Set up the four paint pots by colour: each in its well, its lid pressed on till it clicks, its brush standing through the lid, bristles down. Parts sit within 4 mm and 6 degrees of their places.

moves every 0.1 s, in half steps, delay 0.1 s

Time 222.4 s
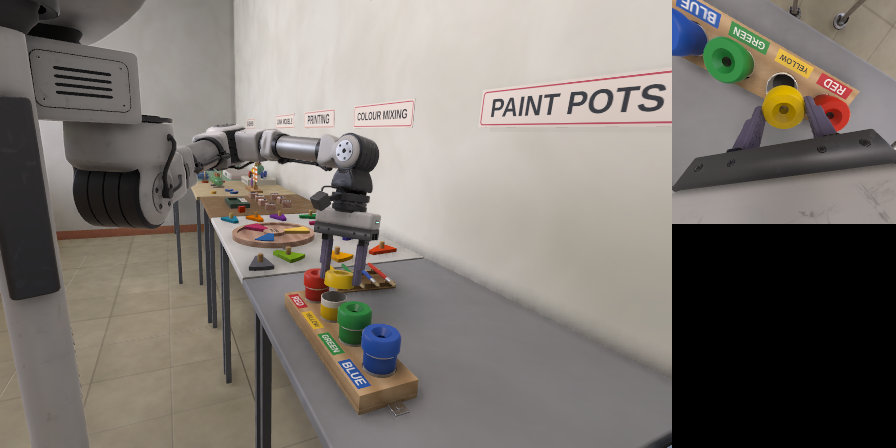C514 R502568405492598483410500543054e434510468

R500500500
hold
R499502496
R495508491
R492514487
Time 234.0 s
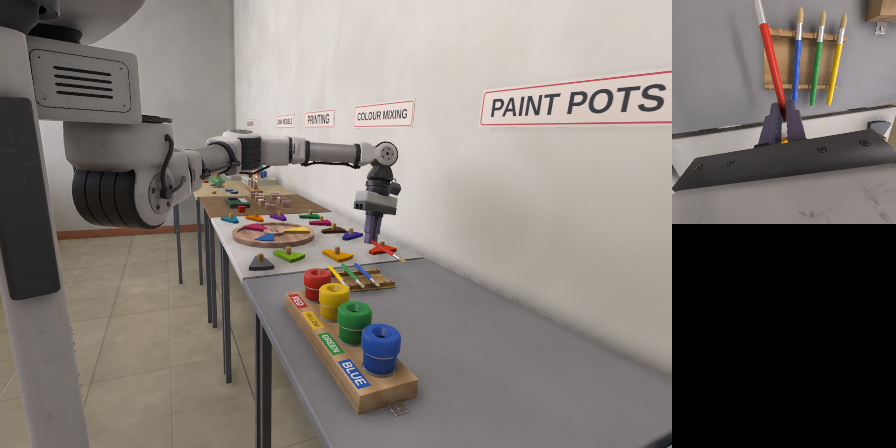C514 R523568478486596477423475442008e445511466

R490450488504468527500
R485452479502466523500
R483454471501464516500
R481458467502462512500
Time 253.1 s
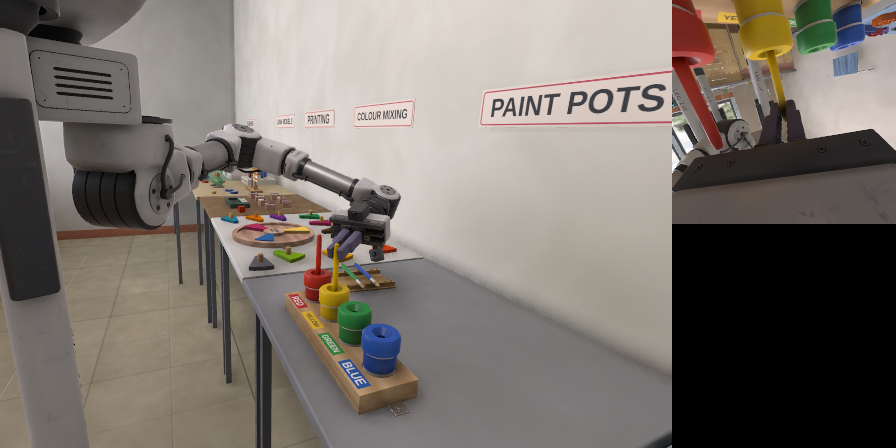C514 R499554399455526415588499453008e442511467

hold
hold
R500502500502500500521
hold
hold
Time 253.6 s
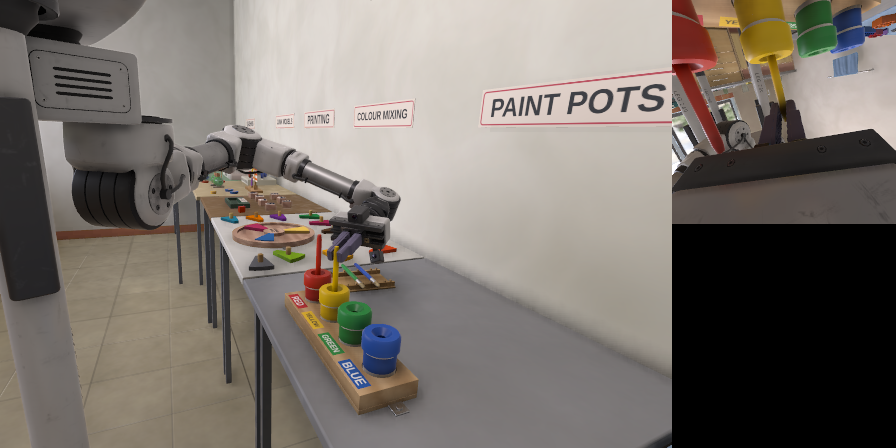C514 R499554399455526415588499453008e442511467

hold
hold
hold
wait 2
R500500500
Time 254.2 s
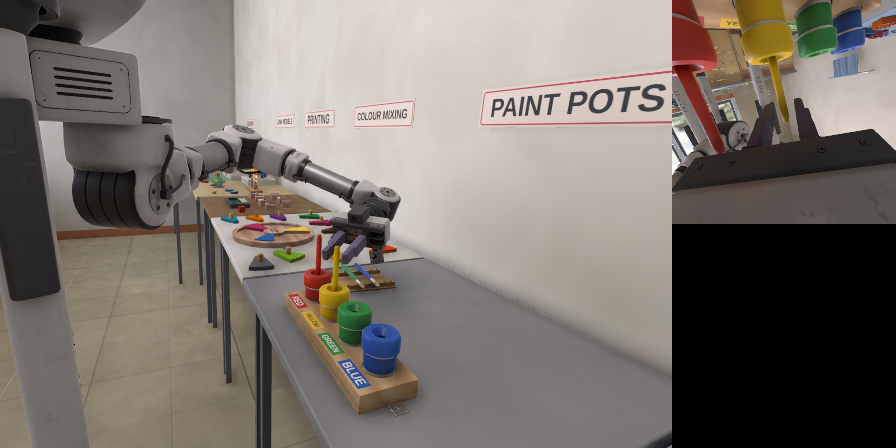C514 R499554399455526415588500453029e442511467

hold
hold
hold
hold
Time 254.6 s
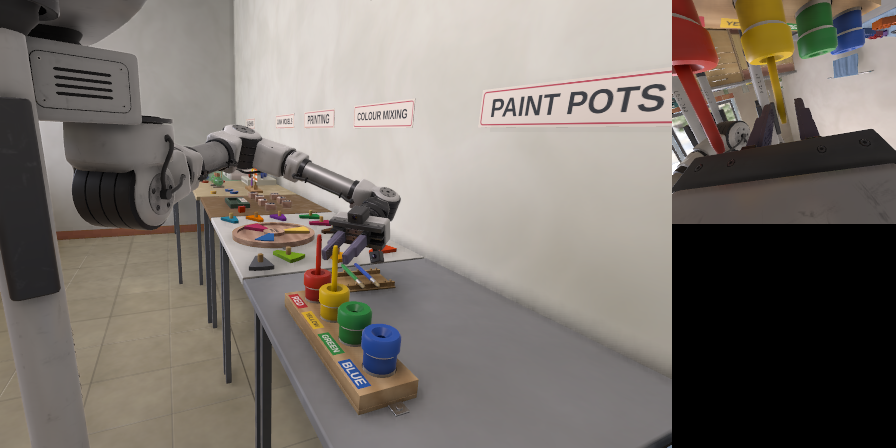C514 R499554399455526415588500453029e442511467

hold
hold
R506492511
R511480522
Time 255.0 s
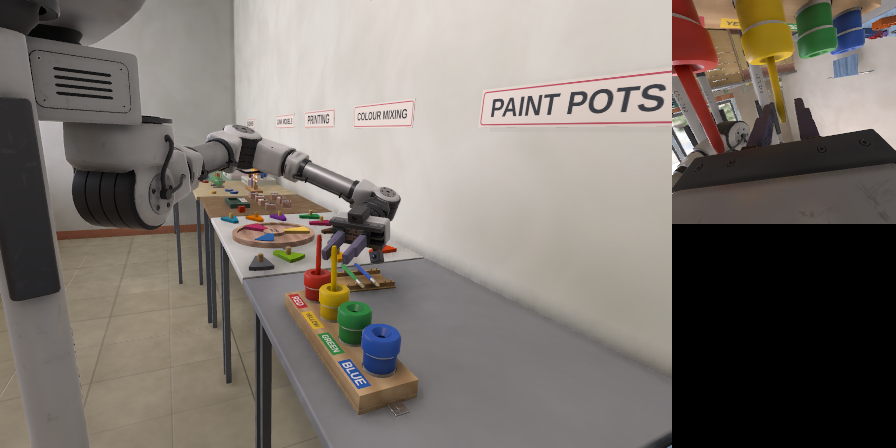C514 R499554399455526415588500453029e442511467

R517466531499504496500e507482495
R517456533499508492500e515478492
R510452526499516484500
R501458516498522475500
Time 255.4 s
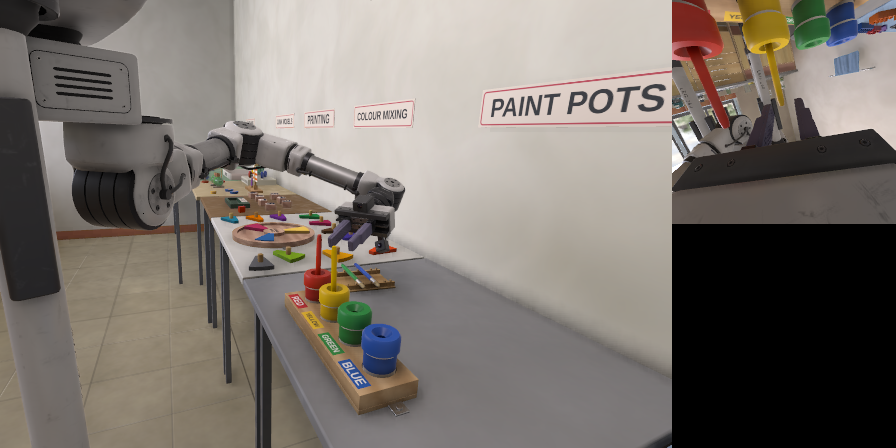C514 R502547405453528416587496450029e444508466

R499466516497526467500
R500476526498524465500
R500492536498520463500
R499508542498516463500
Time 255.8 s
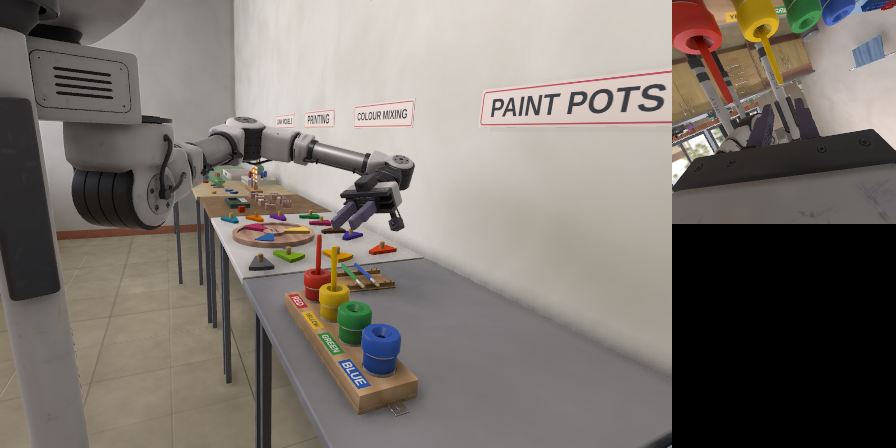C514 R502541410447538424574477437029e444507465

R499518540498516463500
R501522541500516462500
R501524541502518462500
R501524541502518464500e487506504
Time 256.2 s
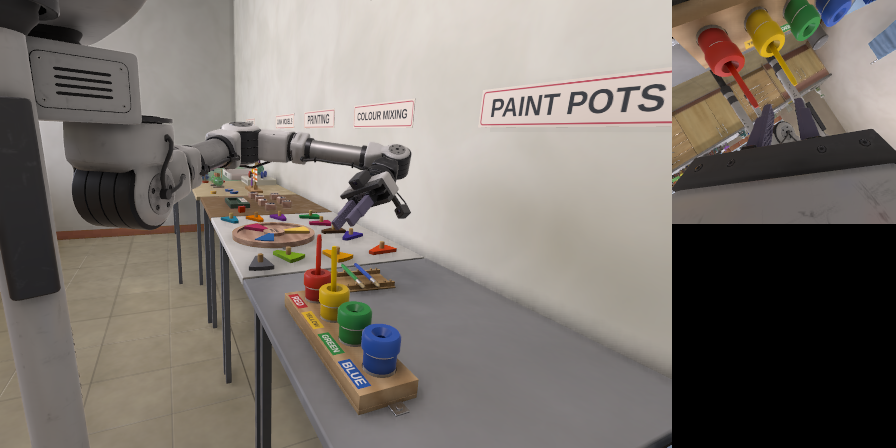C514 R503545418451551430558459430029e441510467

R502522539502520464500e488486500
R502522539504522464500e490478498
R502522539506524466500e490482498
R502524539505526468500e492478497
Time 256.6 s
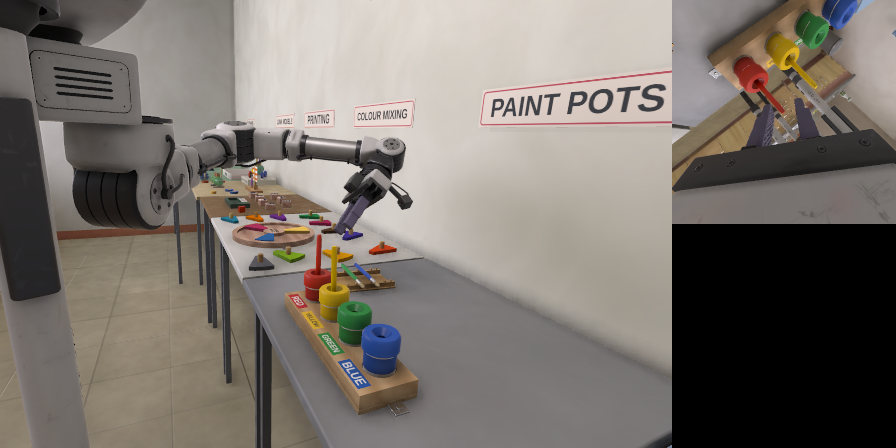C514 R503548425455563436539450423029e439508467

R502522539505528470500e492480497
R500520538505530472500e492478497
R501520541507532473500e497478495
R501522543506532475500e494486497
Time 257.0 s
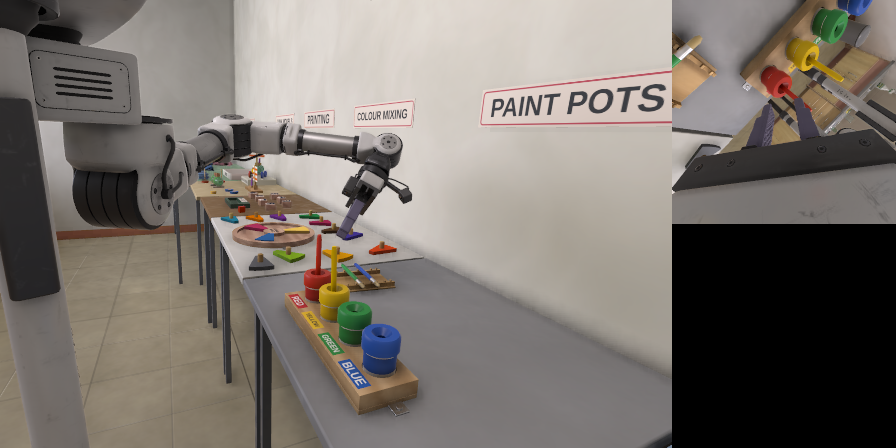C514 R503553434458575448509447416029e437503466

R501522543504534476500
R501522543504534478500e496494499
R501522545504536478500e494484497
R501522545503536480500e492490499
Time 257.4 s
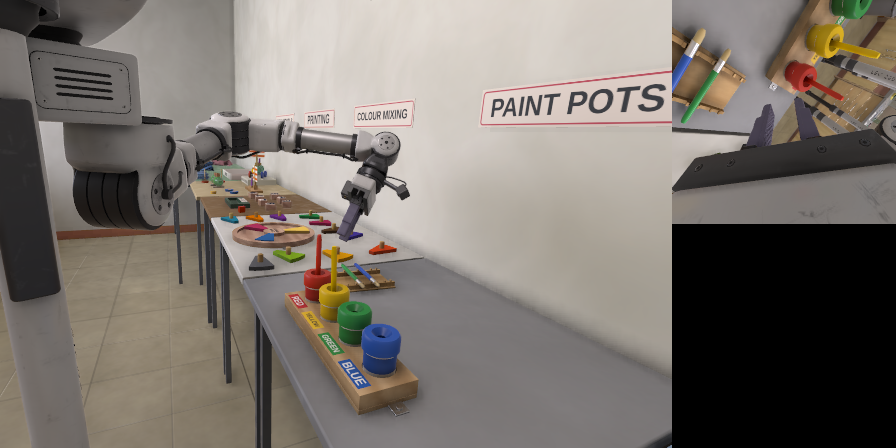C514 R503558442461583460481450415029e436502466

R501522545503536480500e491506503
R503524545502536478500
R503522545500534476500
R503522545498532473500
